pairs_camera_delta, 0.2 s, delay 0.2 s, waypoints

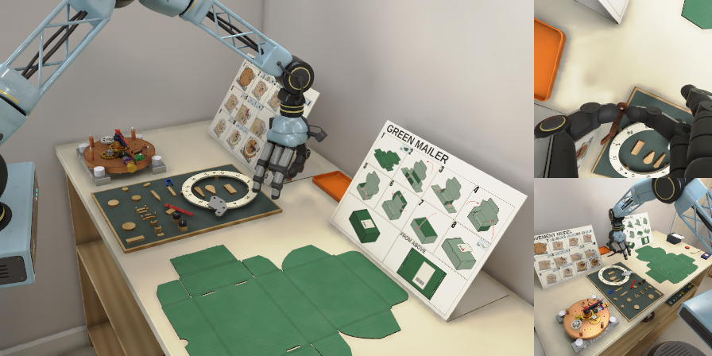R 56 -2 1515, -3 91 42, -62 31 -72, 10, tips 0 -19 158, 30 94 176, 0 14 160, -30 95 177. Base. Camera 804, 5 -88 -47

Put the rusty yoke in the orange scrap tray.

position x=+37 y=-2 z=+23 rotation rx=+0.3 ry=-0.5 rz=-1.0 grip=-10 thumb thumb_x=+0 thumb_y=+15 thumb_z=-9 index index_x=+0 index_y=+0 index_z=+0 middle middle_x=+0 middle_y=-22 middle_z=-13 ring ring_x=+0 ring_y=+0 ring_z=+0 | base forward=+0 left=+0 turn_left=+0.0
